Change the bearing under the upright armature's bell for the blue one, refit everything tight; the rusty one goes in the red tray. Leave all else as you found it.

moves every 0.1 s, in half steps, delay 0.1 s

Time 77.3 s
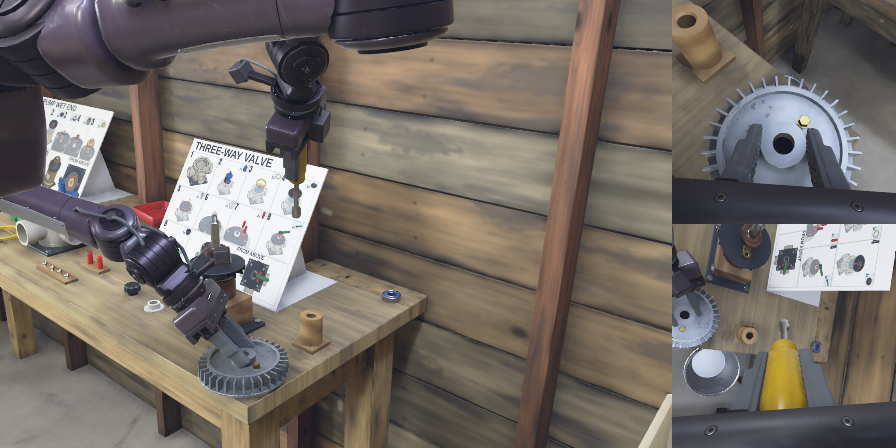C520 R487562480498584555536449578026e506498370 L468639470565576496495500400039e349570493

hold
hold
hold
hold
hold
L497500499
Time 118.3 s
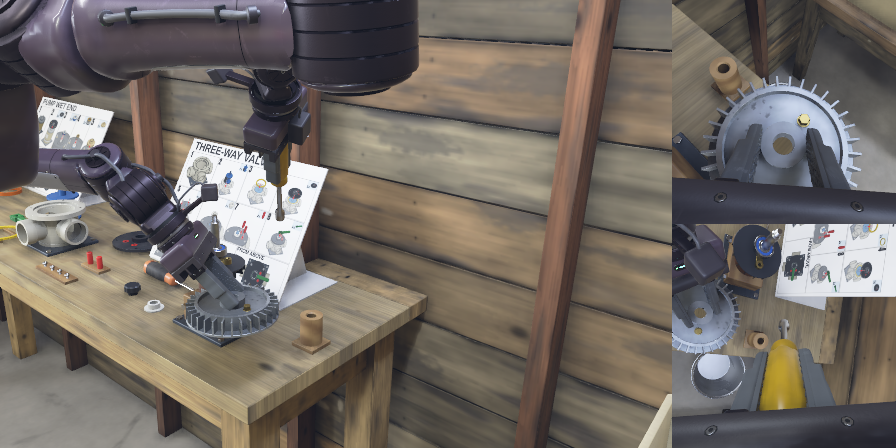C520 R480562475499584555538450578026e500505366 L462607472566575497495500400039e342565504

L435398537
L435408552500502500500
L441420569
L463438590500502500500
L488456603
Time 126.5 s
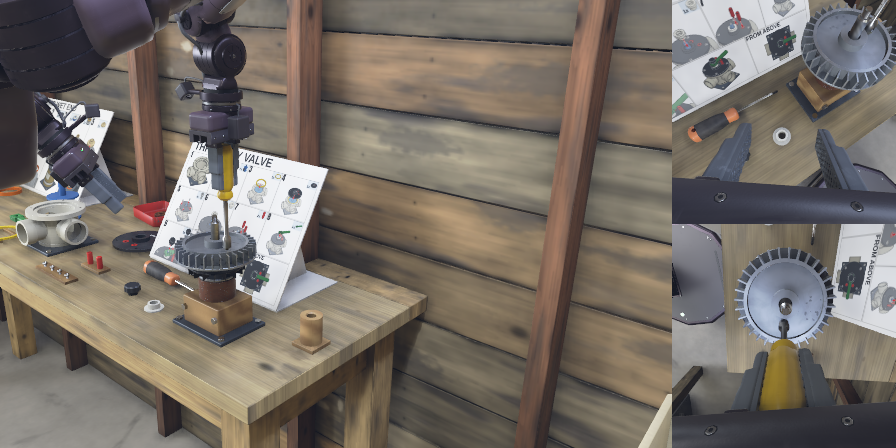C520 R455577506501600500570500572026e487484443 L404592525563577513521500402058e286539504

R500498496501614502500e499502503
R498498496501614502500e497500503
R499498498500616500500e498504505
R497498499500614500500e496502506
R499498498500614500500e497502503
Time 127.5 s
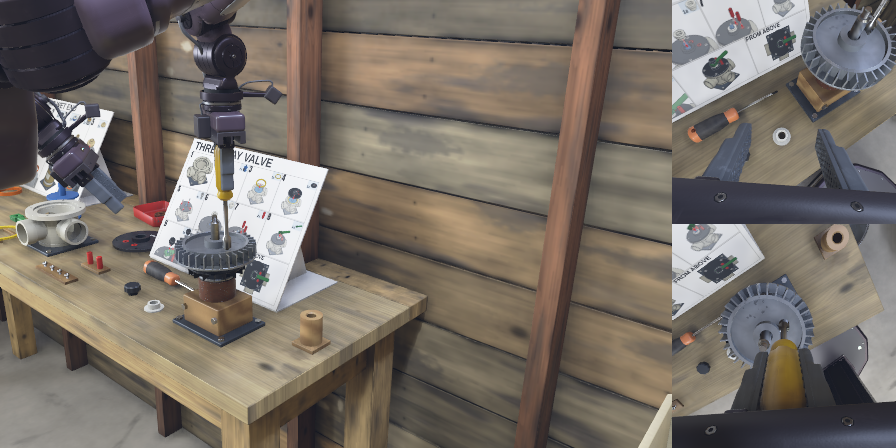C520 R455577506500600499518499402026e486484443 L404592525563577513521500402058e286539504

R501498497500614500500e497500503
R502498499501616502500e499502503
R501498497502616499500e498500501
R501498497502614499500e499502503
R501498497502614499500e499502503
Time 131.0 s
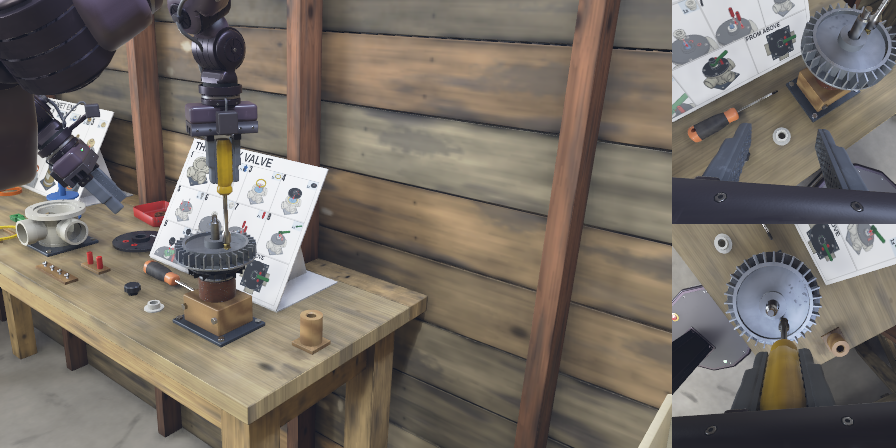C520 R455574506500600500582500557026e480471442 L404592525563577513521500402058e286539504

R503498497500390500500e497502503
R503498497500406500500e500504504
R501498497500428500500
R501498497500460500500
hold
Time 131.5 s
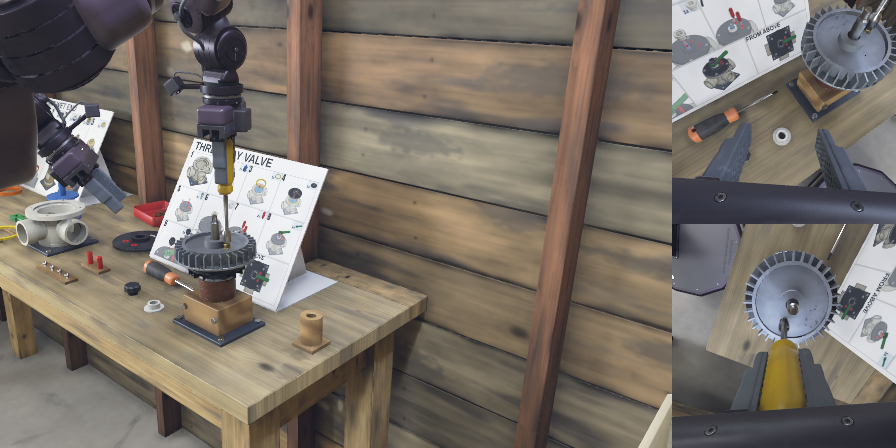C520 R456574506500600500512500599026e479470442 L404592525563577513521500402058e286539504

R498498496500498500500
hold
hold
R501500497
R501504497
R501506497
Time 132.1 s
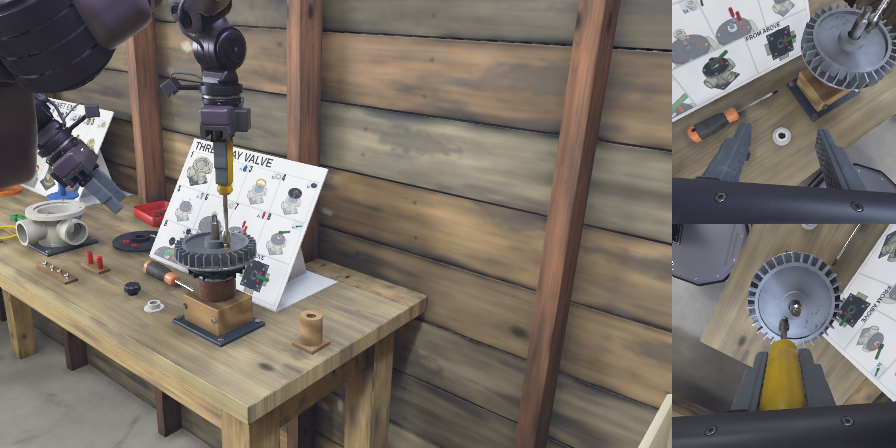C520 R455575506500600500510500600026e479471442 L404592525563577513521500402058e286539504

R500508496
R500508496
R500508496
hold
hold
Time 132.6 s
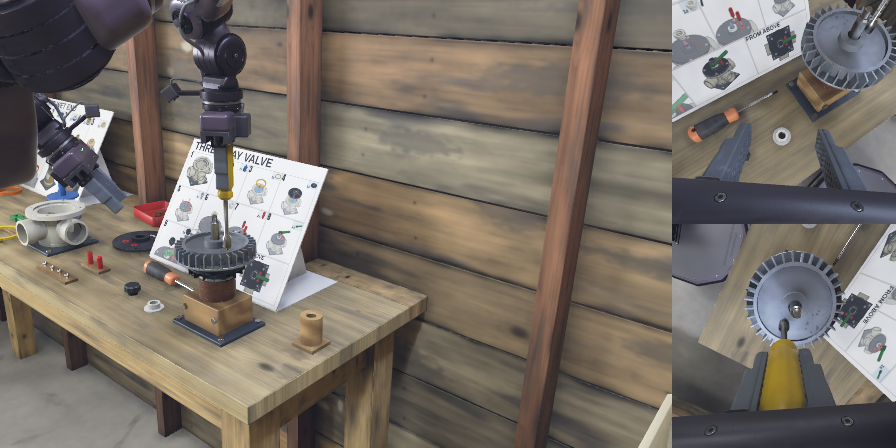C520 R455577506500600500510500600026e480472443 L404592525563577513521500402058e286539504

hold
R500498496500528500500
R500498496500560500500
R500498496499584503500
R500498496499602503500
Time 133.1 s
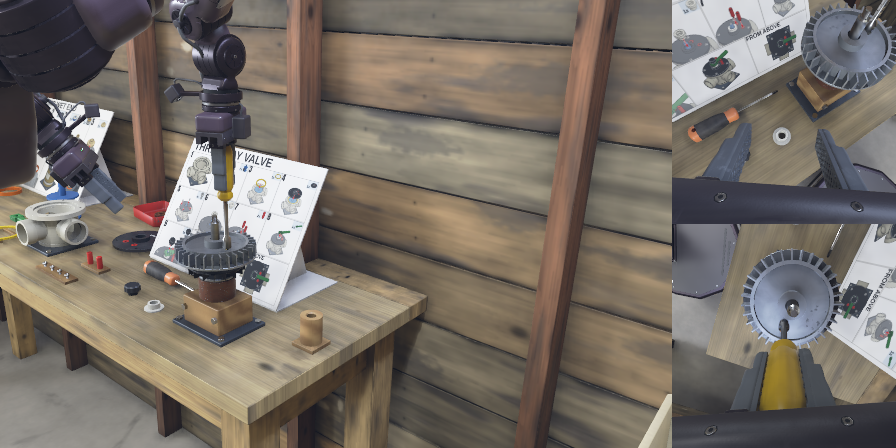C520 R455577506500600500539500592026e482475443 L404592525563577513521500402058e286539504

R498498496500610500500
R498498496500612500500
R498498496500612500500e510522502
R499498498501612502500
R499498498501612502500
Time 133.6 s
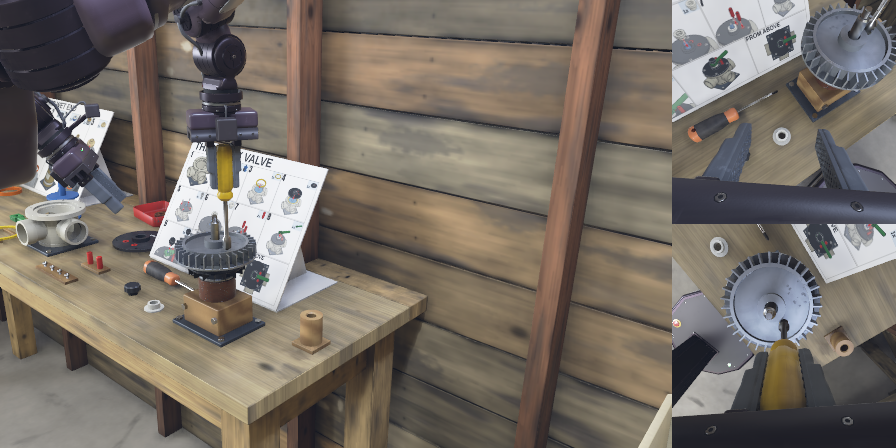C520 R455577506500600500599500512026e486482443 L404592525563577513521500402058e286539504

R499500498500612500500e506520504
R499500498500612500500e498506505
R499500498501612502500e497502503
R499498498500612500500e497498503
R499498498500612500500e498504505
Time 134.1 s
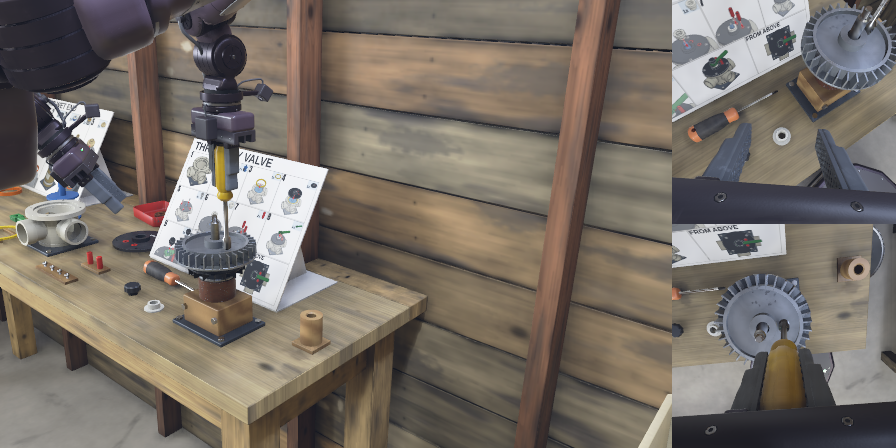C520 R455577506500600499558500419026e486484443 L404592525563577513521500402058e286539504

R499498498500612500500e497500503
R499498498502612499500
R499498498502612499500e499502503
R502498499501612502500e500500500
R502498499501612502500e498496501
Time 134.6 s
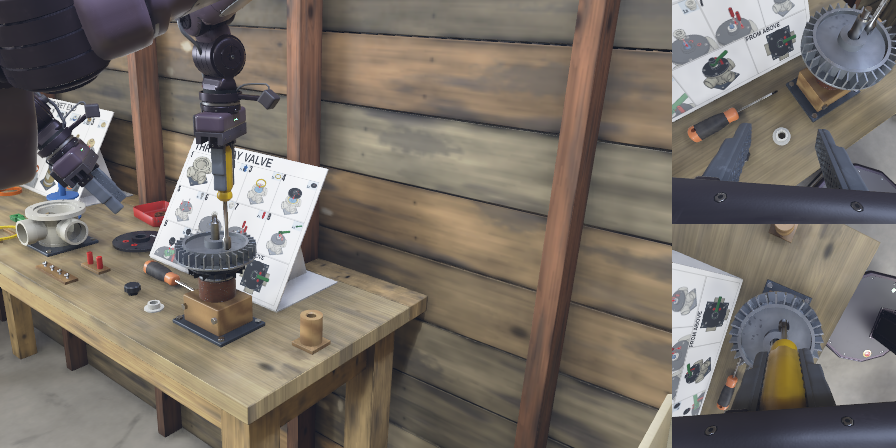C520 R455577506500600499457499410026e487484443 L404592525563577513521500402058e286539504

R501498497502612499500
R501498497502612499500e499502503
R501498497502612499500e498500501
R501498497500612500500e499502503
R501498497500608500500e499502503
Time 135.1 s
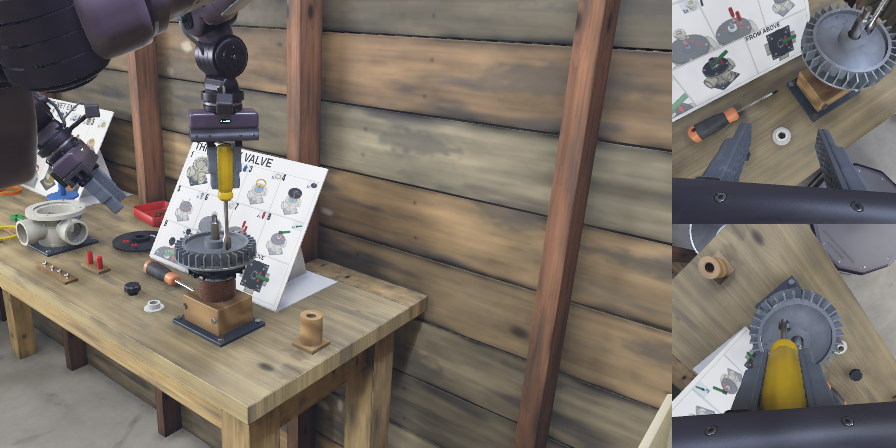C520 R455577506500600499400500494026e487484443 L404592525563577513521500402058e286539504

R501498497502594499500
R500496496502570499500
R501488497502534499500
R501480497500498500500e494486501
R501484497500466500500e491480500
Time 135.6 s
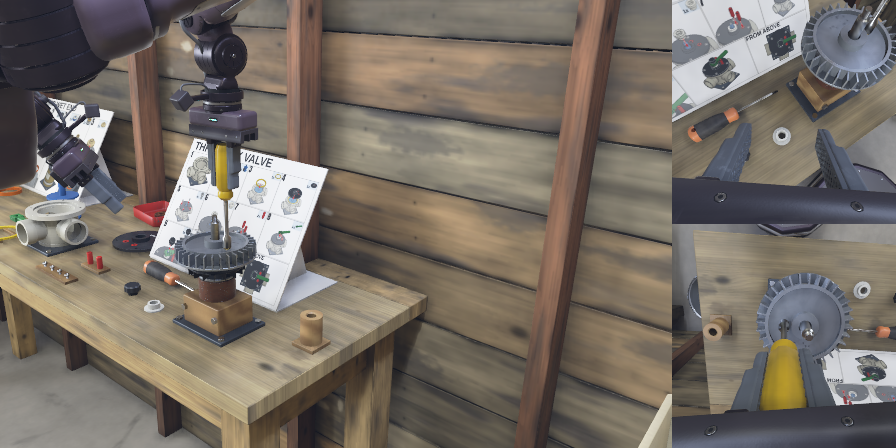C520 R456576506500600500415500553026e487485443 L404592525563577513521500402058e286539504

R498494496500440500500e492484501
R500498496500416500500
R501498497500398500500
R499498498500390500500
R499498498500388500500
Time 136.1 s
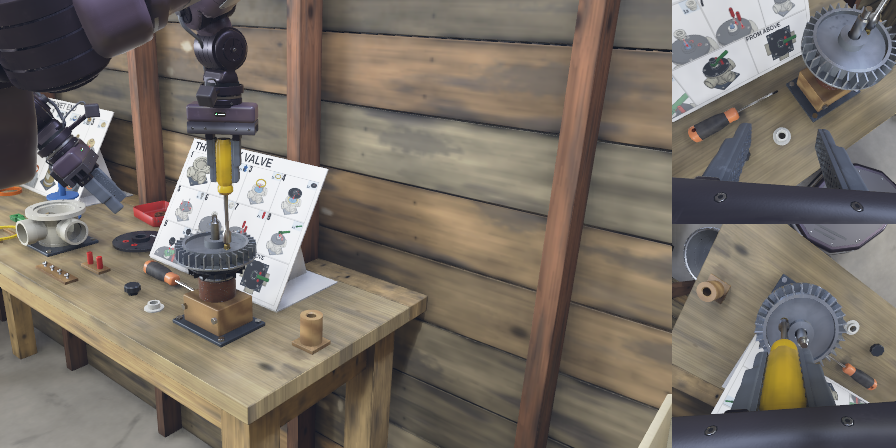C520 R456575506500600499401500483026e485480442 L404592525563577513521500402058e286539504

R498498496500388500500
R498498496501388502500e486478502
R500498496500388500500
R500498496502388499500e479472502
R500498496502388499500
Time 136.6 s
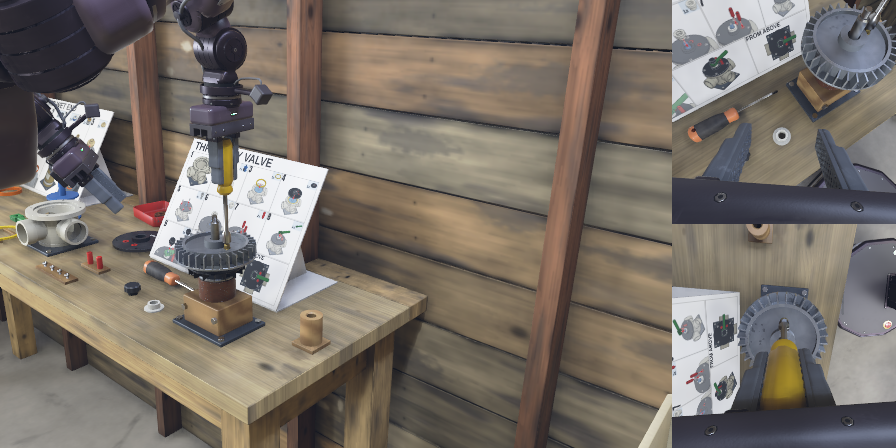C520 R455575506500600499468500405026e481473442 L404592525563577513521500402058e286539504

R500498496500388500500e488488503
R498498496500388500500
R501498497500388500500e499502503
R501498497500388500500e503506503
R500498496500388500500e499502503
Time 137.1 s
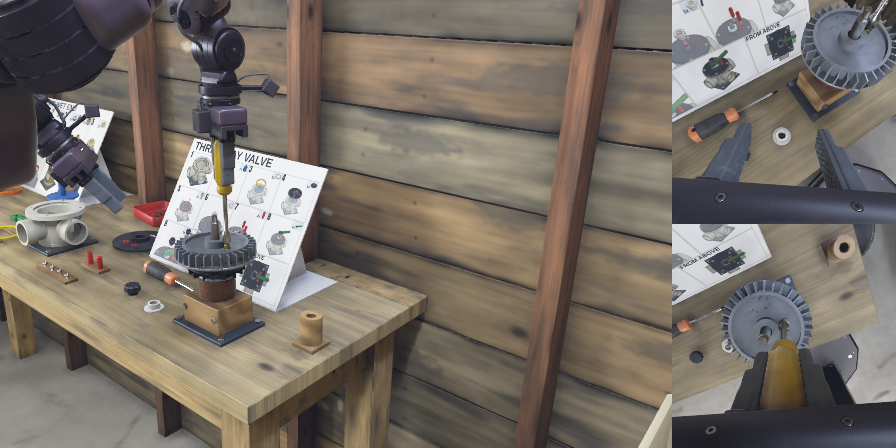C520 R455575506500600500568500426026e480471442 L404592525563577513521500402058e286539504

R502498495500386500500e501502502
R500498496500386500500e501504502
R500498496500388500500e501504502
R502498495500388500500e501504502
R503498497498388501500e497500503
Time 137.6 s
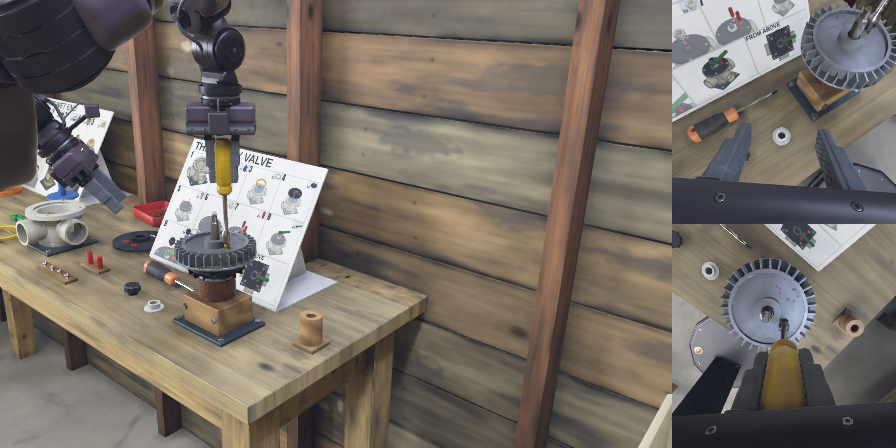C520 R455575506500600500597500525026e480471442 L404592525563577513521500402058e286539504

R501500497498388501500e493498505
R501498497500388500500e499502503
R501498497501390502500
R500498496501406502500e502506504
R500498496500428500500
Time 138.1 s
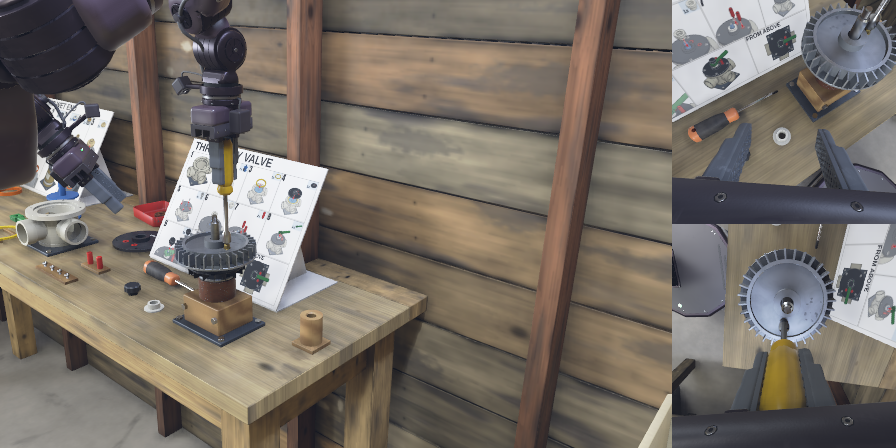C520 R456575506500600500527500596026e480471442 L404592525563577513521500402058e286539504

R501504497500460500500
R501508497
R501510497
R500510496
R500506496
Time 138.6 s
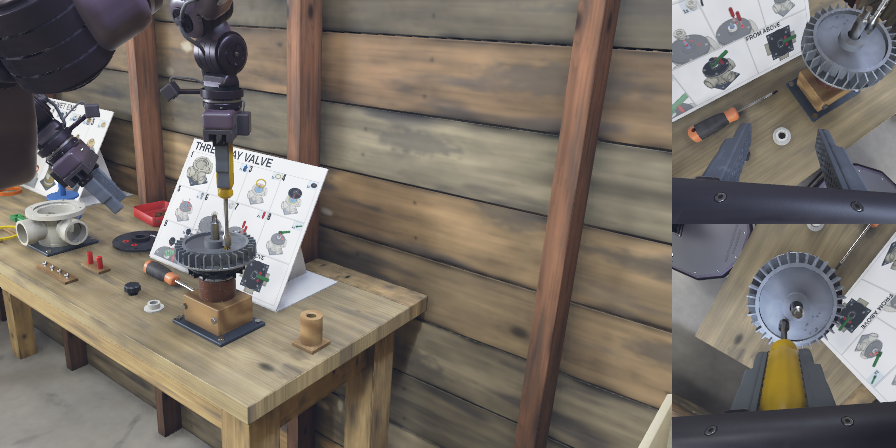C520 R456577506500600500503500600026e480472443 L404592525563577513521500402058e286539504

hold
hold
R500498496500528500500
R500498496500560500500
R500498496500586500500
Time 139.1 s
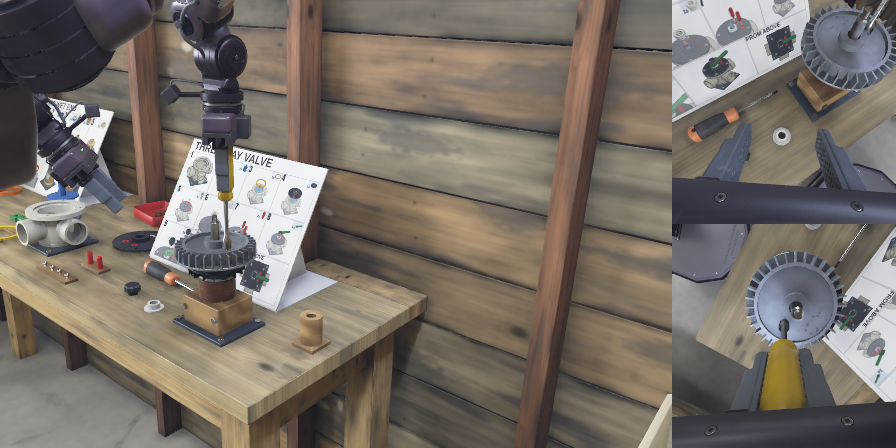C520 R456577506500600500518500598026e481474443 L404592525563577513521500402058e286539504

R498498496500604500500
R498498496500612500500
R498498496501614502500
R499498498501612502500
R499500498499612503500
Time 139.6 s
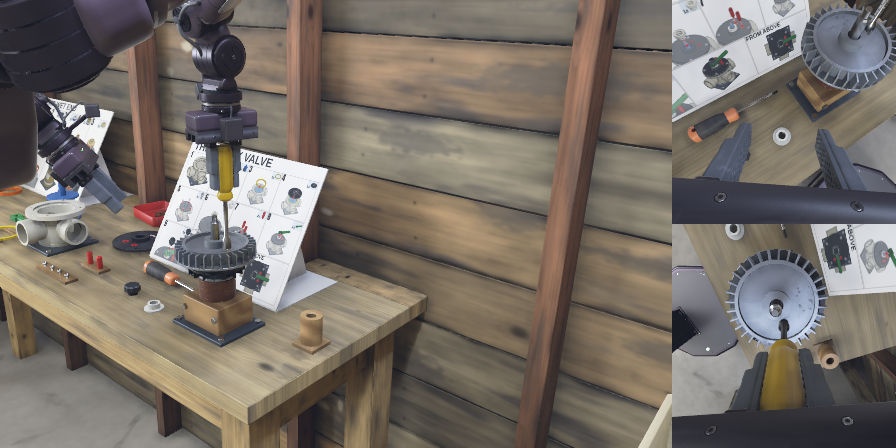C520 R455577506500600500593500538026e486481443 L404592525563577513521500402058e286539504

R499500498501614502500e508524503
R498500496500614500500e499504503
R499498498500614500500
R499498498500612500500e500504504
R499498498501614502500e497500503
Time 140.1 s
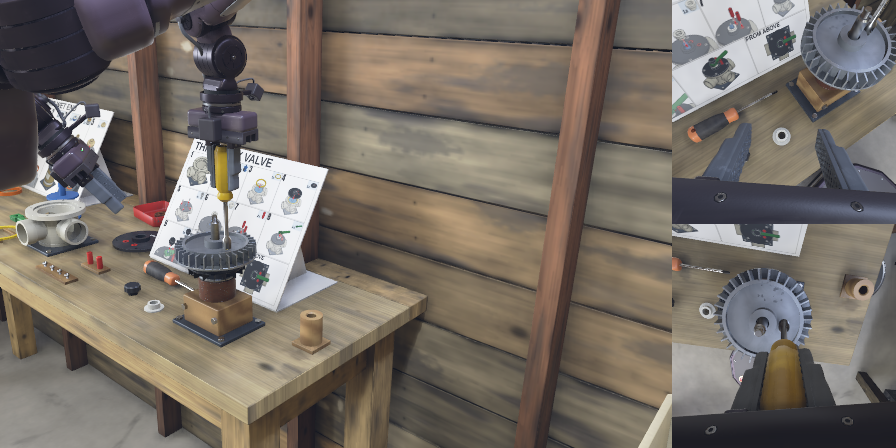C520 R455577506500600499577499436026e487484443 L404592525563577513521500402058e286539504

R499498498502614499500e497500503
R499498498500614500500e497502503
R500498500500612500500e497498503
R499498498500612500500e499500503
R501498497502614499500e499502503
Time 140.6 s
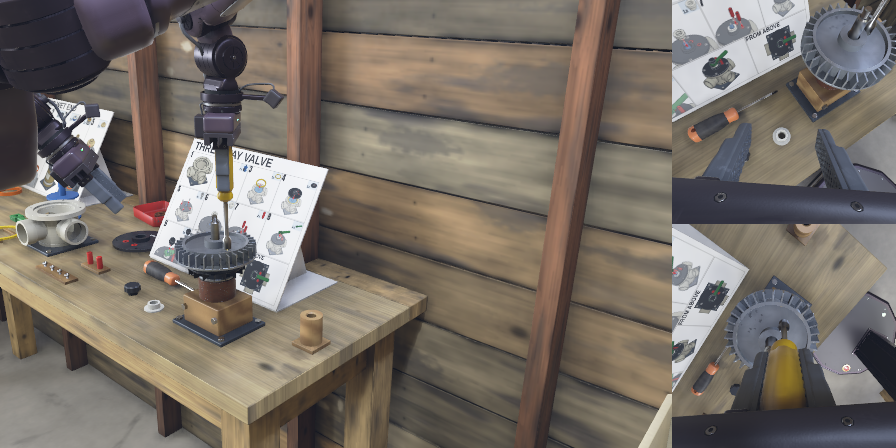C520 R455578506500600499480499402026e486484443 L404592525563577514521500402058e286539504

R501498497502614499500e500502500
R501498497502614499500e501506502
R501498497500614500500e499502503
R501498497500614500500e499502503
R501498497502614499500e500500500
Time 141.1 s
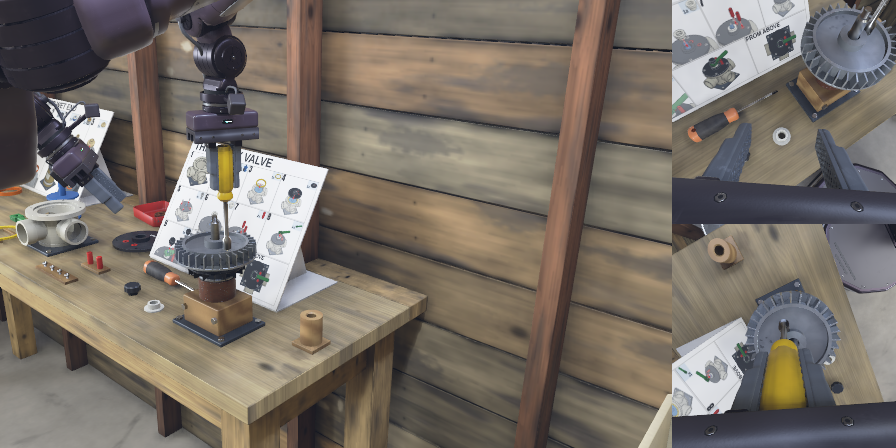C520 R455578506500600499404500472026e487484443 L404592525563577514521500402058e286539504

R501498497502610499500
R501498497502594499500e503514503
R503496497500572500500
R503488497
R500480496502498499500
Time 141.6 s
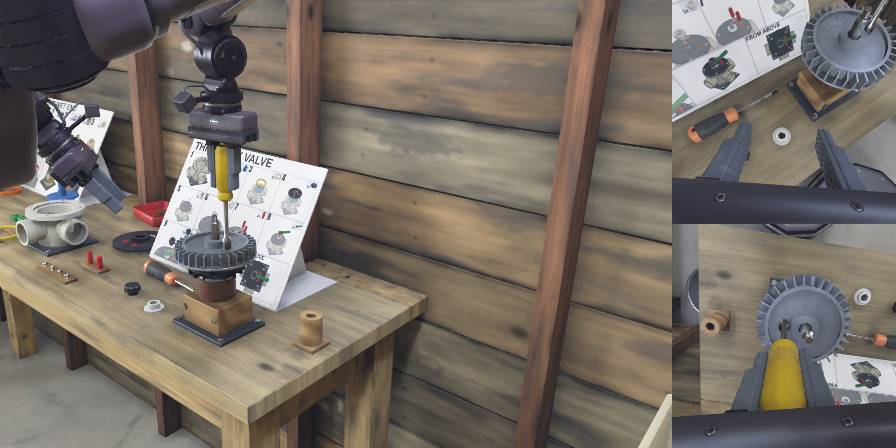C520 R456577506500600499416500554026e488486443 L404592525563577513521500402058e286539504

R500484496502466499500
R500494496500440500500
R499498498500416500500e487480506
R499498498500398500500
R499498498500390500500e485476505
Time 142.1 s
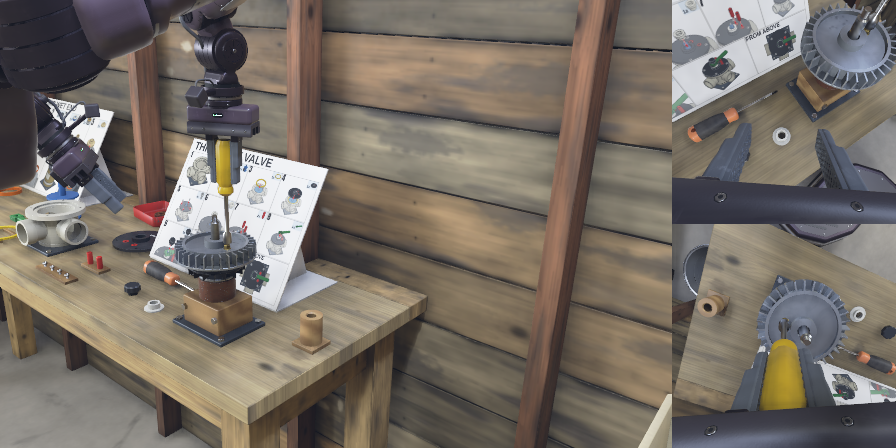C520 R456575506500600500400500504026e486482442 L404592525563577514521500402058e286539504

R498498496500388500500
R498498496500388500500
R500498496500388500500
R501498497502388499500
R498498496500388500500
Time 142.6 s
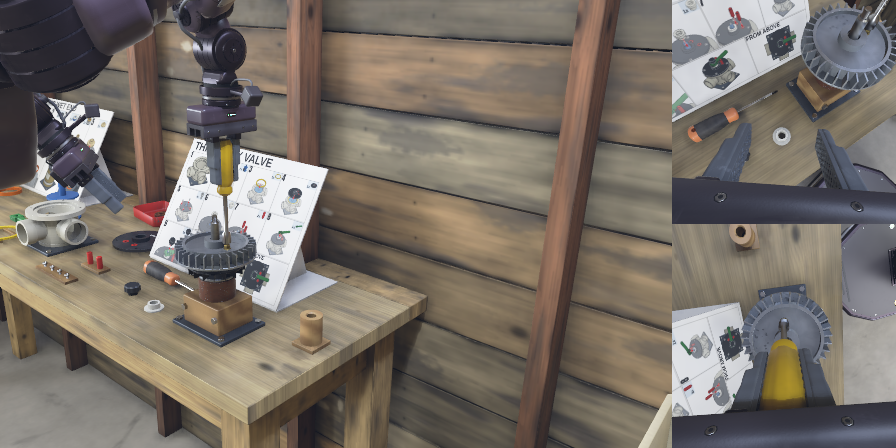C520 R455575506500600500448500415026e483476442 L404592525563577513521500402058e286539504

R498498496500388500500e480476504
R501498497501388502500
R500498496501388502500e492490501
R500498496500388500500e499502503
R500498496500388500500
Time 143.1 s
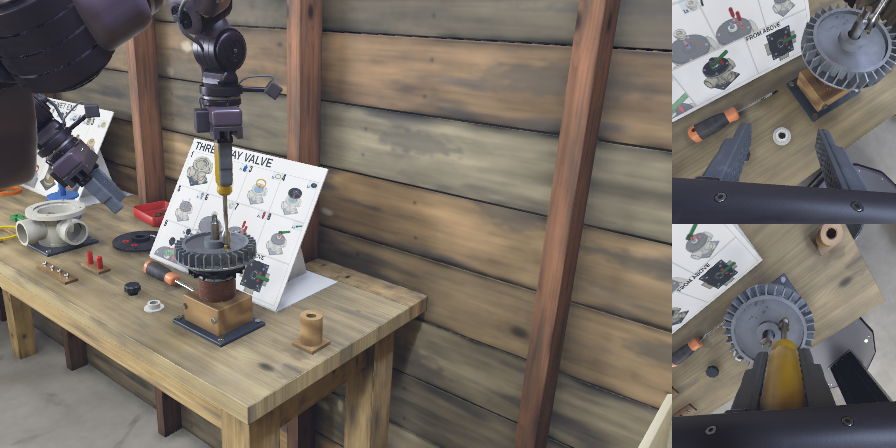C520 R455575506500600500550500414026e480472442 L404592525563577513521500402058e286539504

R500498496500388500500e499502503
R500498496500386500500
R500498496500388500500e501504502
R501498497501388502500e503506501
R503498497501388502500e501502502
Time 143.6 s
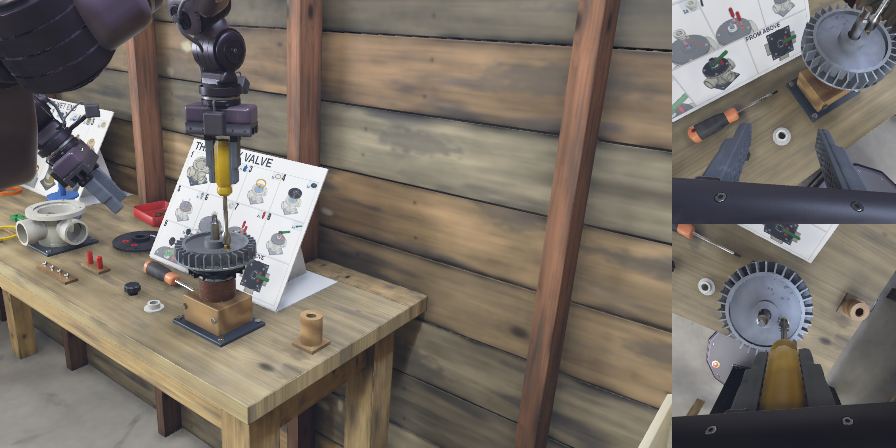C520 R455575506500600500600500503026e480471442 L404592525563577513521500402058e286539504

R503498497500388500500e501502502
R500498496500388500500
R500498496500388500500e499504503
R501496497500390500500e505508502
R501498497500406500500
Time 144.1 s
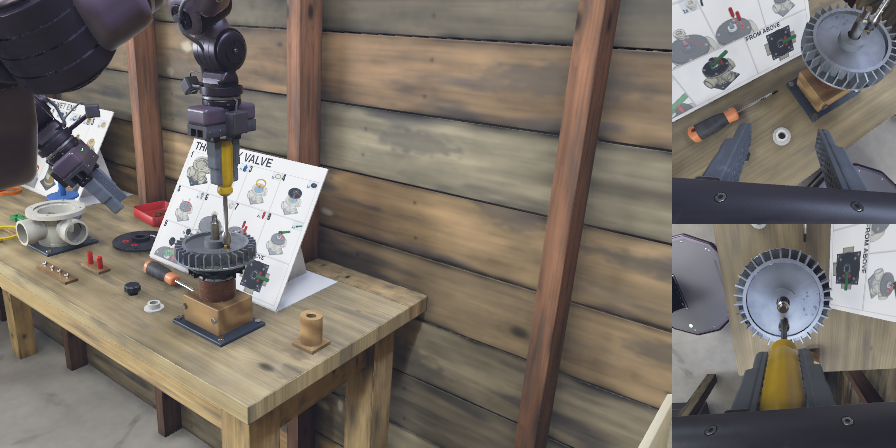C520 R455575506500600500545500589026e480471442 L404592525563577513521500402058e286539504

R501500497500430500500e502506504
R500504496500460500500
R503508497
R501512497500498500500
R501510497
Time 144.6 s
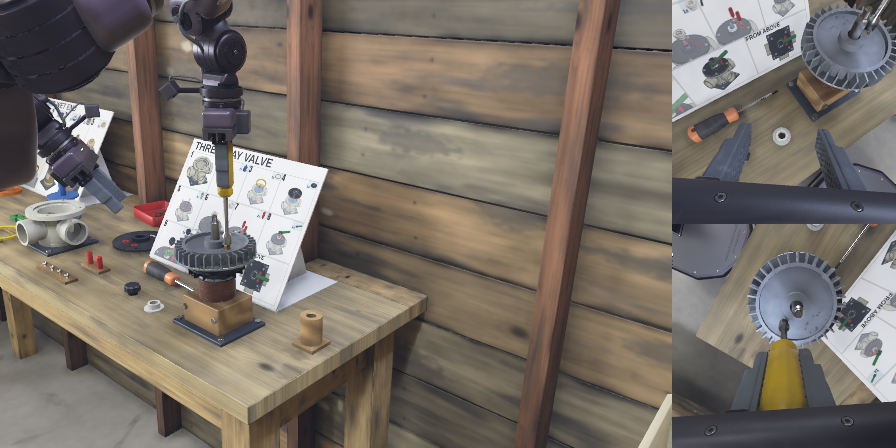C520 R456576506500600500503500600026e480473443 L404592525563577513521500402058e286539504

R500506496
hold
hold
hold
R500498496500528500500
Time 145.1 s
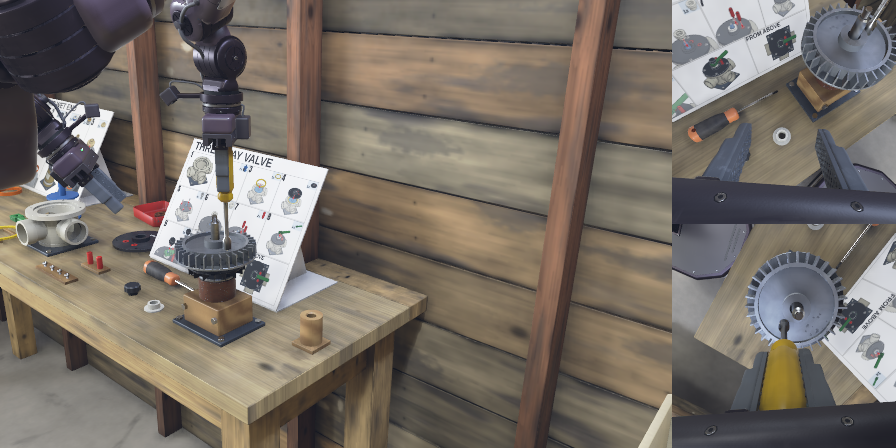C520 R455578506500600500503500600026e480473443 L404592525563577513521500402058e286539504

R500498496500560500500
R500498496500586500500
R500498496500604500500
R500498496501612502500
R500498496501614502500
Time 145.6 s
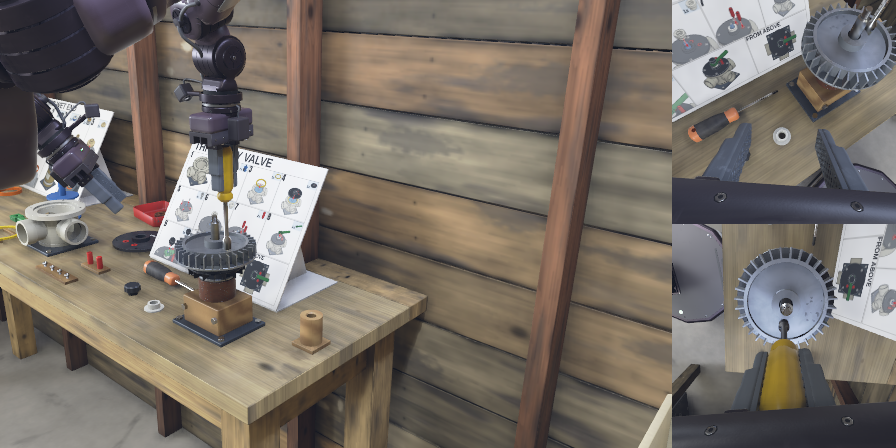C520 R455578506501600500568500573026e485480443 L404592525563577513521500402058e286539504

R499498498500614500500
R499498498498614501500e507524506
R499498498500614500500e503512503
R499498498500612500500e499502503
R499500498500612500500e497500503
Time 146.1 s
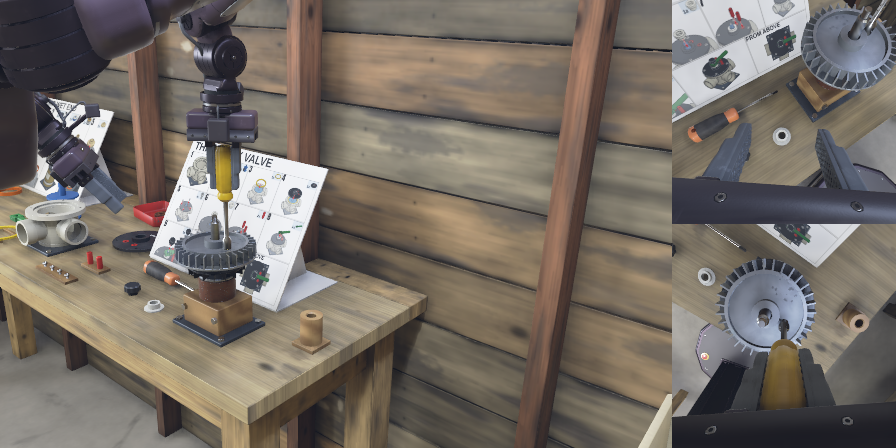C520 R455578506500600499596500474026e487484443 L404592525563577513521500402058e286539504

R499500498502614499500e497500503
R499498498502614499500e499502503
R499498498500614500500e499502503
R500498500500614500500e501506502
R499498498502614499500e499502503
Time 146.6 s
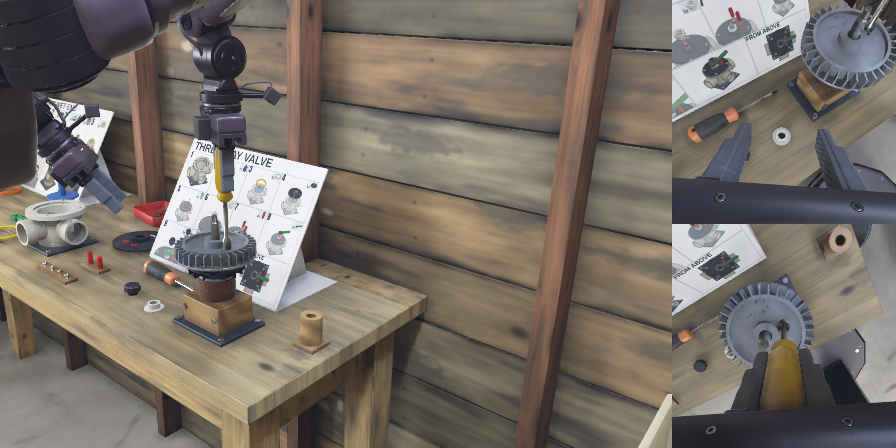C520 R455578506500600499522499402026e486484443 L404592525563577513521500402058e286539504

R501498497502614499500e499502503
R501498497502614499500e498498501
R502498499502614499500e501504502
R502498499500612500500e499500503
R501498497500614500500e500502500
